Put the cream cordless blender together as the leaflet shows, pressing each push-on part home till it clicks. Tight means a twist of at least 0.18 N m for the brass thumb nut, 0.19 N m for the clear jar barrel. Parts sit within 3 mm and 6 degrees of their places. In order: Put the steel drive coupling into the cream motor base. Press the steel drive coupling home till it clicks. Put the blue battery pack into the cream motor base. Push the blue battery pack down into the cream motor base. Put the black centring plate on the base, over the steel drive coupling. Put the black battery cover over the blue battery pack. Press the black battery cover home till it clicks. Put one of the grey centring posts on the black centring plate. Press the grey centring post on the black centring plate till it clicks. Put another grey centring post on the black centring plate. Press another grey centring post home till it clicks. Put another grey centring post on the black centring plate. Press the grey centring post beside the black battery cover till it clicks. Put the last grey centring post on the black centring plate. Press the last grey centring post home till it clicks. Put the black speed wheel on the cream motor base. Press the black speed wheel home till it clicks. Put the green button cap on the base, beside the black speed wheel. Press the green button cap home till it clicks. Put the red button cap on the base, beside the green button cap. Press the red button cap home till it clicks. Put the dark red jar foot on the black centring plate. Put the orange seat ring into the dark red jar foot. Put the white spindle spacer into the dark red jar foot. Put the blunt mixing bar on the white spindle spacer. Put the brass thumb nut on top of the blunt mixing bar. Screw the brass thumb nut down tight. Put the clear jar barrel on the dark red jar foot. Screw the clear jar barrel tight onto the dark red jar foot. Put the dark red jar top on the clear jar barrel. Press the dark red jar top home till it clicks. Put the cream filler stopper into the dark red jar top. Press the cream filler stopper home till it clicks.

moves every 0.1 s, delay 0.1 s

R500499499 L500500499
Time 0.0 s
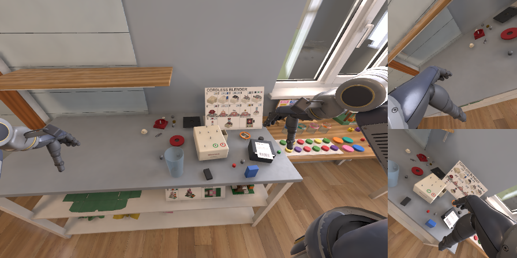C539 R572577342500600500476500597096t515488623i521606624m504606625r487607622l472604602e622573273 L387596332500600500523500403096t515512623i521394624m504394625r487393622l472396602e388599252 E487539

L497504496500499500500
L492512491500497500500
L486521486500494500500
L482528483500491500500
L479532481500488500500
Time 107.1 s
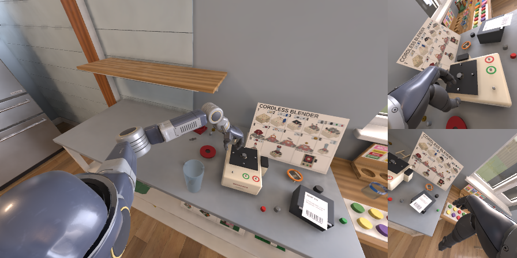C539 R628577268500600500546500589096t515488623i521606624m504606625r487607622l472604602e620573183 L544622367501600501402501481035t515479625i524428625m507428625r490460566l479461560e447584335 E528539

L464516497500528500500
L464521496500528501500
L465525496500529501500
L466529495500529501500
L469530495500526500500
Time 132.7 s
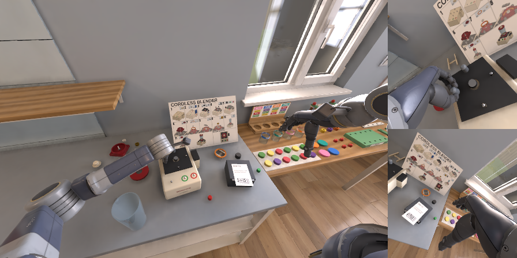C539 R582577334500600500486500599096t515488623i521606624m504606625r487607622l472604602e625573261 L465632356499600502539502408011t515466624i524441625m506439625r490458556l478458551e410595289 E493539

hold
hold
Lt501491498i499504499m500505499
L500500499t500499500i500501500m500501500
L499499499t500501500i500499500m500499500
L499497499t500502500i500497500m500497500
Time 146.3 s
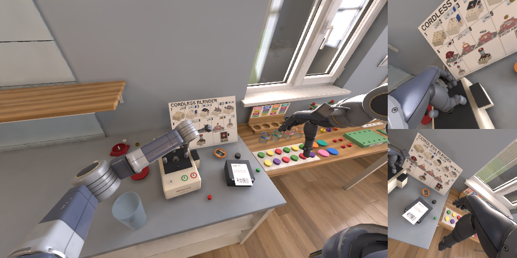C539 R582577335500600500486500599096t515488623i521606624m504606625r487607622l472604602e625574263 L487628372501600501539500408024t515472623i523433626m507432626r490460566l478461559e432589304 E493539

hold
Lt500504502
hold
L497520499500499502500t500509503i500495500m500496500
L498511498t500510503
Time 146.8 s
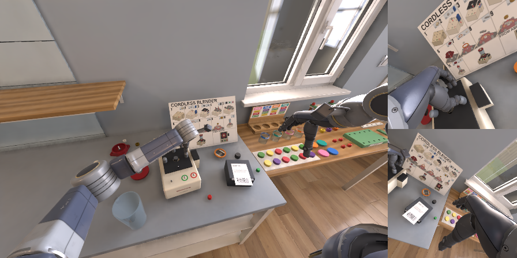C539 R582577335500600500486500599096t515488623i521606624m504606625r487607622l472604602e625574263 L487628372502600500539500408025t515473623i523433626m507432626r490460566l478461559e432589304 E493539

L499500498t500511502e500496502
L495490495501501502500t499512502
L488480488501504501500t499510501
L471478477502510501500t500499499
L455485468502516500500t500495499e444508474
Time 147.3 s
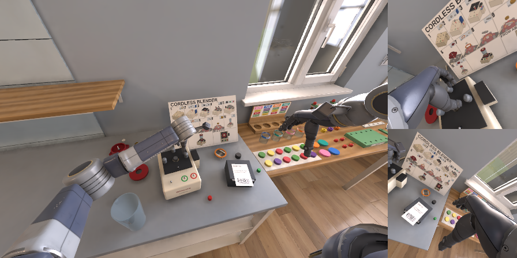C539 R582577334500600500486500599096t515488623i521606624m504606625r487607622l472604602e625573261 L483622367500600500535500406041t515485626i523428626m507428626r490460566l478461559e428587301 E493539

L448495464501520500500t500494499e438512462
L448501464501522500500t500497499e440514451
L451506463501524500500e447516442
L452510463501524500500e454515434
L452514463500523500500
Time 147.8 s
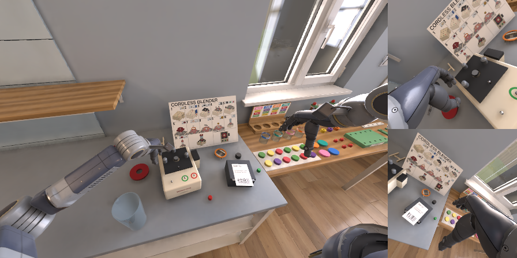C539 R582576334500600500486500599096t515488623i521606624m504606625r487607622l472604602e626573261 L457622348500600503495503400035t515478625i523428626m507428626r490460566l478461559e397594278 E493539

L453516464499523500500
L453520465499521501500
L453523466499519501500e488502439
L455526467498517501500
L456528469498516501500
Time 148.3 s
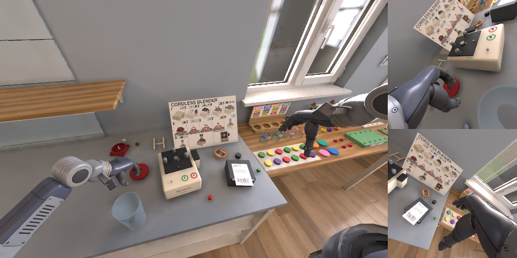C539 R582576335500600500486500599096t515488623i521606624m504606625r487607622l472604602e626573262 L431632329501600502456502410035t515479624i523428626m507428626r490460566l478461559e384599240 E493539

L464527474499513501500
L472524480499509501500
L483521487499506501500
L492517494
L498509498500501500500
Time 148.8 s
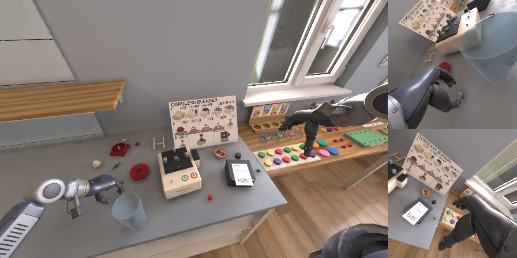C539 R582576335500600500486500599096t515488623i521606624m504606625r487607622l472604602e626573262 L416646317500600500441500419035t515479624i523428626m507428626r490460566l478461559e387602222 E493539

L500502499
hold
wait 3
L501500499
hold
hold
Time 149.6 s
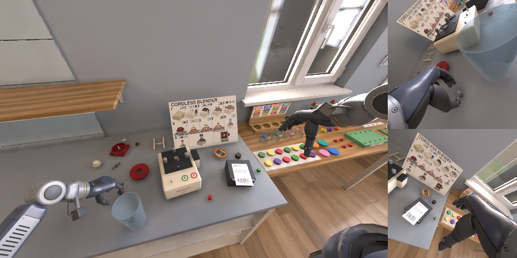C539 R582576335500600500486500599096t515488623i521606624m504606625r487607622l472604602e626573262 L416648317500600500440500420035t515479624i523428626m507428626r490460566l478461559e388603222 E493539

hold
L497505501t500498500i500502500m500502500
L495511503t501492499i500505499m499504499r500500499l501500499
L497514502t500498500i500502500m500502500r500499500l501500500e501502503
L499516500t500492499i500505499m500505499r500500499l500500499
L499513499t499501500i501500500m501500500r500500501l500500501
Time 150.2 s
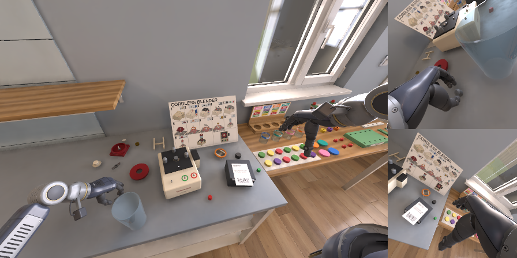C539 R582576335500600500486500599096t515488623i521606624m504606625r487607622l472604602e626573262 L415652318500600500440500420027t516474624i523432625m506431625r490460565l479461559e388604222 E493539

L499509499m499500500
L500504499m500498500
Li500499500
hold
hold
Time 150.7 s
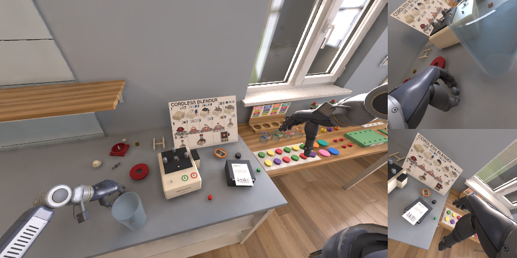C539 R582576335500600500486500599096t515488623i521606624m504606625r487607622l472604602e626573262 L415656318500600500440500420028t515475624i524431625m507431625r490460566l479461560e389605222 E493539

L500500499t500496500i500504500m500504500
hold
Lt500496500i500504500m500504500
L500500500t500496500i500504500m500504500
Li500504500m500504500
L500500499t500497500i500505500m500504500
Lt500497500i500505500m500505500
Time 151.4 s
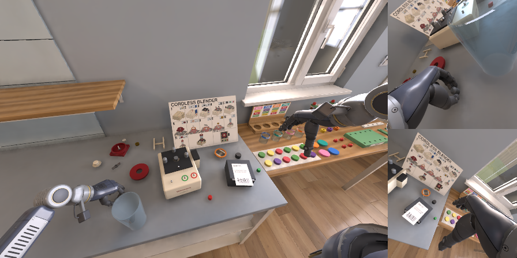C539 R582576335500600500486500599096t515488623i521606624m504606625r487607622l472604602e626573262 L415656318500600500440500420016t515469624i524438625m507437625r490460566l479461560e389606222 E493539

Lt500501500i499501500m499500500
Lt501493498i499502499m500502499r500500499l500500499
Lt502485496i499505498m500505498r500500497l500500497
Lt502481494i499508497m500508497l501500497
Lm499508496r500500497
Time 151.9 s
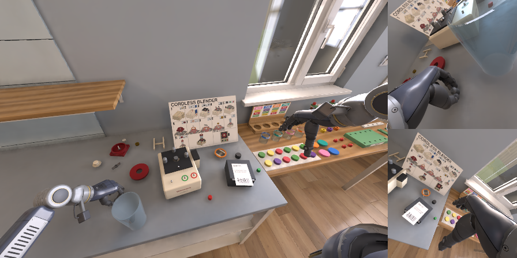C539 R582576335500600500486500599096t515488623i521606624m504606625r487607622l472604602e626573262 L415656318500600500440500420013t515468624i524440625m506439625r490460565l479461559e390606222 E493539

Lt501483494i498510497m499509496r500500497l501499498
Lr500500497l500500498
L500498499r500500497l500500498
L502488500500501500500r500500497l500500498
L508478502500502500500
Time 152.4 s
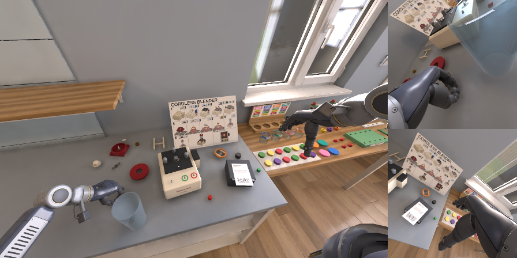C539 R582576335500600500486500599096t515488623i521606624m504606625r487607622l472604602e626573262 L415656318500600500440500420012t515467624i524440625m506440625r490460561l479460555e390605222 E493539

L524477508500504500500r500499497l500499498
L538480514499506501500e492492531
L544481517499507501500e492490540
L544480518499508501500r499499499l500499499e495490543
L542478518499509501500e498489546
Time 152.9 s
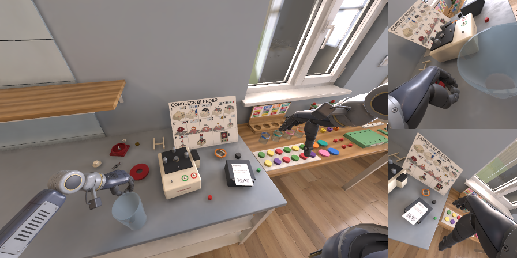C539 R582576335500600500486500599096t515488623i521606624m504606625r487607622l472604602e626573262 L429645325499600499433499425012t515467624i524440625m506440625r490459557l479459552e385601235 E493539

L542476518500511500500e501487547
L541476518501513499500r500498499l500499499e506487547
L541476518501515499500e510486547
L542477518501516499500e514486547
L542479519501515498500e518487545
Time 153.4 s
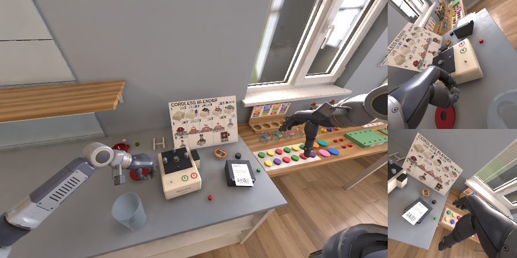C539 R582577335500600500486500599096t515488623i521606624m504606625r487607622l472604602e626573261 L453633335498600499418498443012t515467624i524440625m506440625r490457556l478458551e387594261 E493539

L543482519501512498500e522487543
L543485517501509499500e525488539
L538490515e524491532
L530496512e520494523
L518504506
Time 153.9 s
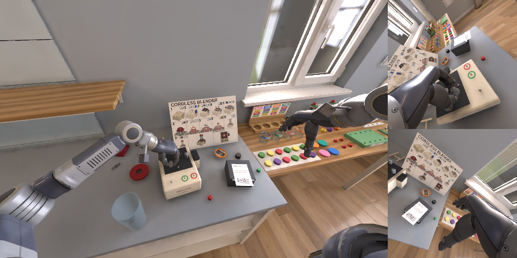C539 R582577334500600500486500599096t515488623i521606624m504606625r487607622l472604602e625573261 L476624346500600500408500461011t515467624i524440625m506440625r490457556l478458551e398587284 E493539

L508509502
L501507500
L499502499
hold
hold
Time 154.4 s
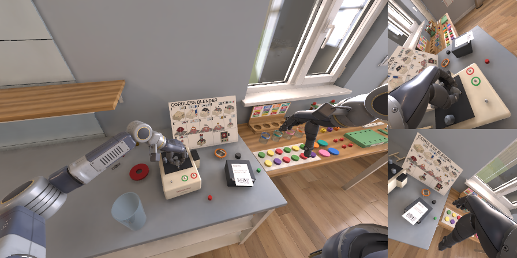C539 R582577334500600500486500599096t515488623i521606624m504606625r487607622l472604602e626573261 L482626349500600500408500460011t515467624i524440625m506440625r490457556l478458551e402587287 E493539

L500505498500501499500
L500510497501501498500
L499511498
L499509499
L499507499
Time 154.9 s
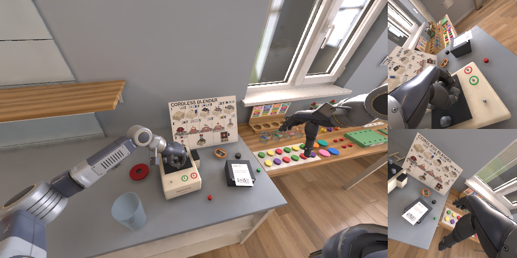C539 R582577334500600500486500599096t515488623i521606624m504606625r487607622l472604602e625573261 L482630348502600501408502461011t515467624i524440625m506440625r490457556l478458551e402590286 E493539

L499505499
L499502499
hold
hold
L499500499t501491498i499505499m500504499
Lt500501500i500501500m500501500
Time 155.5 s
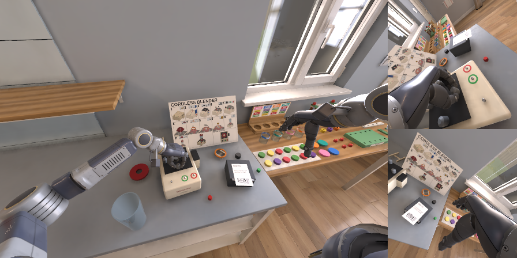C539 R582577334500600500486500599096t515488623i521606624m504606625r487607622l472604602e625573261 L482632348502600501408502461011t515467624i524440625m506440625r490457556l478458551e402592285 E493539

Lt500502500i500499500m500499500
L499498499t500502500i500497500m500497500
L499493499t500503500i500496500m500496500
L500488498t500504500i500493500m500495500r500501502l500501501
L501486499i500495500r500503503l501502505
